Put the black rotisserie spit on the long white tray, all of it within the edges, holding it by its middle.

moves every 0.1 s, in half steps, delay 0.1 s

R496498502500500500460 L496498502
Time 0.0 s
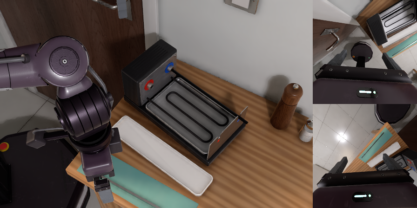C556 R471676328500600500475500597111e395599320 L471670442500600500525500403110e399600475

R501502508498494496460
R510508519498484490460
R523516532496472483460 L496500502
R532524545495460478460
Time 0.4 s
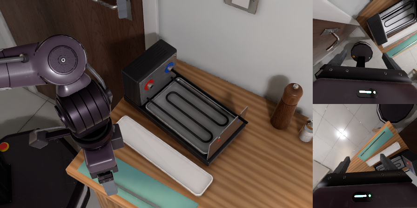C556 R473678331505600499467503594086e394600319 L471670442500600500525500403110e399600475

R540528555495452472461
R542530559495448469500
R542530562493446468500
R544530563493446468500
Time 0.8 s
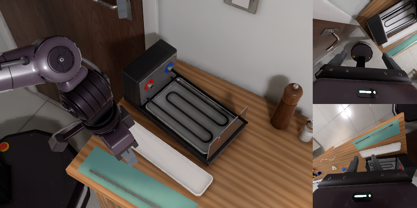C556 R482685343526597500437517576040e394603315 L471670442500600500525500403110e399600475

R544530563493446468500
R542528564493446468500
R541528566493446468500e525518495
R541530566493446468500e529520496
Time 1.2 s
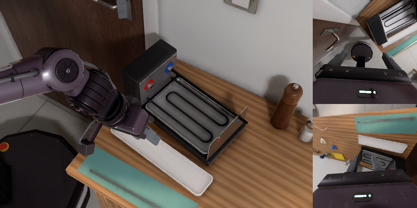C556 R493691356546588509418538544040e398608312 L471670442500600500525500403110e399600475

R540530565493446468500e535524496
R540528565495446469500e538528498
R538528566495446469500e543528502
R538530566493444468500e547530506
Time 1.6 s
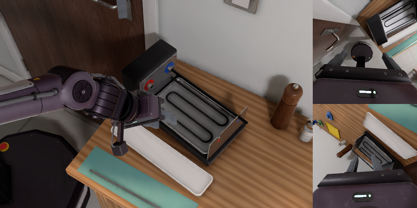C556 R502698371558577526419558507040e405612312 L471670442500600500525500403110e399600475

R537528565493444468500e552530513
R537528565493446468500e557530519
R534528562495448469500e559528526
R529526559496452471500
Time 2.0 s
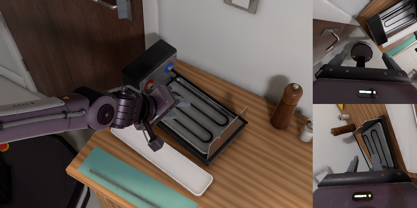C556 R511705385559566547439574473040e415618314 L471670442500600500525500403110e399600475

R523520548497462476500
R514514533496472483500
R506506518498484490500
hold
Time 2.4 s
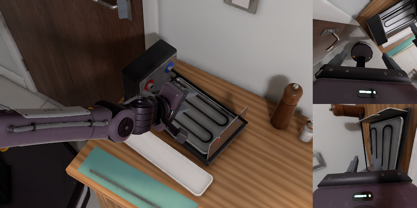C556 R516710394555559560460581457040e425622320 L471670442500600500525500403110e399600475

hold
hold
hold
hold
hold
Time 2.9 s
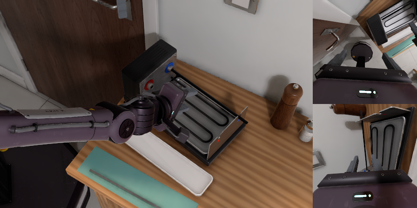C556 R516710394555558560461581457040e426623320 L471670442500600500525500403110e399600475

R496498502
hold
R496496502
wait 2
R510510513498498499486
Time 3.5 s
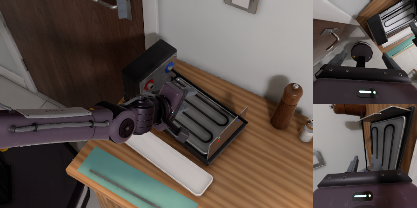C556 R516709394555558560461581457040e426623320 L471670442500600500525500403110e399600475

R522524526
R533538541
R541544548
R536538544
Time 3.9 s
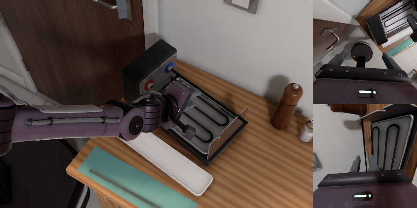C556 R521715399554558560461581456026e432626326 L471670442500600500525500403110e399600475

R525528532
R515516523
R510510516
R505504510
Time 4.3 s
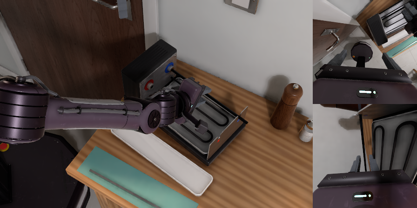C556 R528722407554558560461581456026e440632334 L471670442500600500525500403110e399600475

hold
hold
R497498500500500500474
hold
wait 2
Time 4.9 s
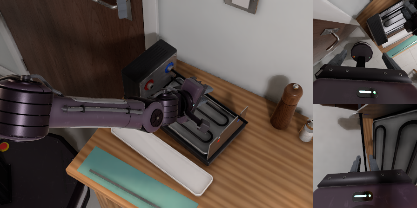C556 R529723408554558560461581457026e441633336 L471670442500600500525500403110e399600475

hold
hold
hold
hold
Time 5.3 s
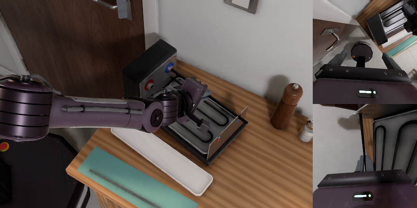C556 R529723408554558560461581457006e441633336 L471670442500600500525500403110e399600475

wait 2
R505496494
R513496485
R520496480
R520496480
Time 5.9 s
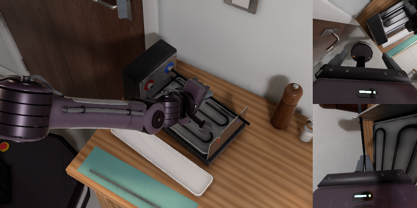C556 R531723406554558560461581457005e441633336 L471670442500600500525500403110e399600475

R514492486
R505488494
R498478499
R496472499
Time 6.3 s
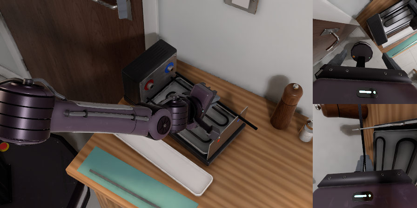C556 R535722403554558560461581457005e441634335 L471670442500600500525500403110e399600475

R491468492495500503500
R482462485488500508500
R466460469483500514500e476460485
R454466456476498519500e470458483
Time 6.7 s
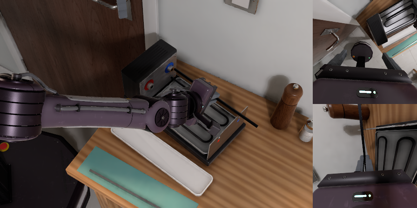C556 R533715401553562558459578453005e438628334 L471670442500600500525500403110e399600475

R444476445474498522500e470464483
R441486443474498522500e475470487
R441498443474498522500e481480489
R439510446472498524500e488484498
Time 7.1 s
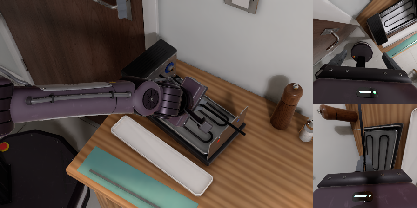C556 R522710389541579546449562440005e430619329 L470670442500600500525500403110e399600475

R436522452472498524500e496492505
R438532458472496524500e505496512
R440546465474498522500e517506517
R444556474474498522500e528516523
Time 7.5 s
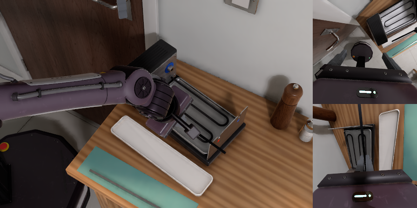C556 R509715378526592529441539429005e428617328 L471670442500600500525500403110e399600475

R452566483472498524500e540526536
R462570489474498522500e548534548
R472568492476498519500e549536554
R481562495479498516500e545536556
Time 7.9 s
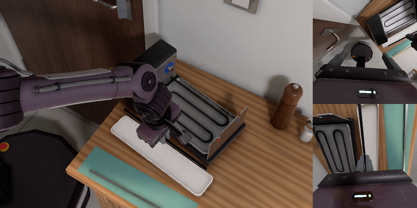C556 R499729374508599510437513423005e435621334 L471670442500600500525500403110e399600475

R488550498487498510500
R493534502
R496514499
hold
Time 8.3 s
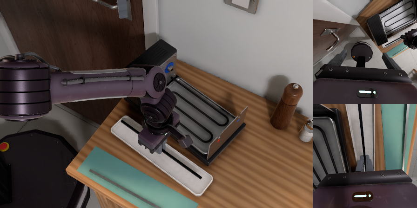C556 R497741373500600500438500422005e441627342 L471670442500600500525500403110e399600475

hold
hold
hold
hold
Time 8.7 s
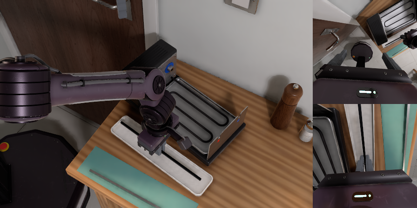C556 R496741373500600500438500422005e441627341 L471670442500600500525500403110e399600475

R499508502
R499518502499500502500
R497520503
R497518503
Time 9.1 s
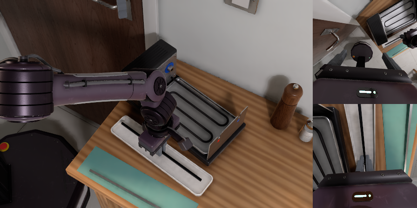C556 R497744373500600500438500422005e442629342 L471670442500600500525500403110e399600475

R499512502
R497508500
hold
hold
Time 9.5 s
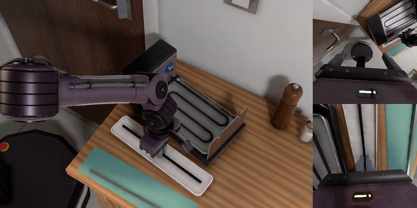C556 R497747373499600500438499422005e443631343 L471670442500600500525500403110e399600475

hold
R497498500500500500517
hold
hold
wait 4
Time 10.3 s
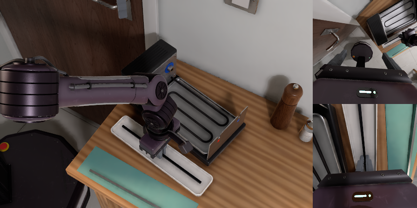C556 R497747373500600500438500422008e443631343 L471670442500600500525500403110e399600475

hold
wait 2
R497490503
R497478503
R497458500500500500528
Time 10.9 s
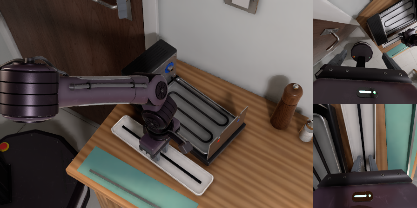C556 R497747373499600500438499422022e443631343 L471670442500600500525500403110e399600475

R497440500
R497430500e486480486
R496432502e487486484
R497444500
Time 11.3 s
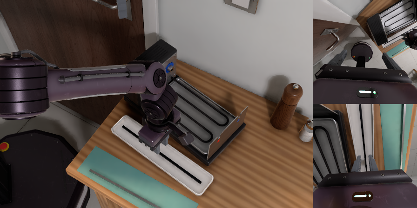C556 R497735373500600500438500422023e440625341 L471670442500600500525500403110e399600475

R497460500
R497476503
hold
hold
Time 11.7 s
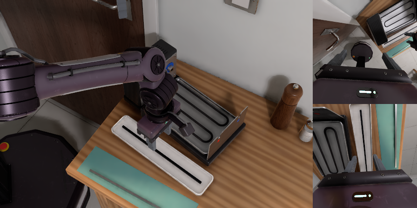C556 R497726373499600500438500422050e438622339 L471670442500600500525500403110e399600475

hold
R497498500
hold
hold
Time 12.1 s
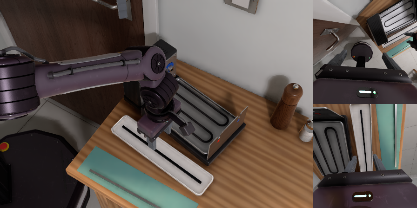C556 R497726373499600500438499422050e438622339 L471670442500600500525500403110e399600475

hold
hold
hold
hold
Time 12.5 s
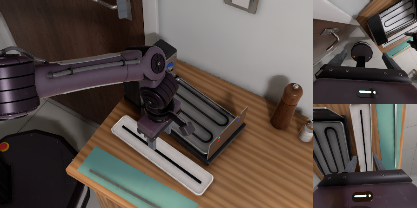C556 R497726373499600500438499422050e438622339 L471670442500600500525500403110e399600475

done
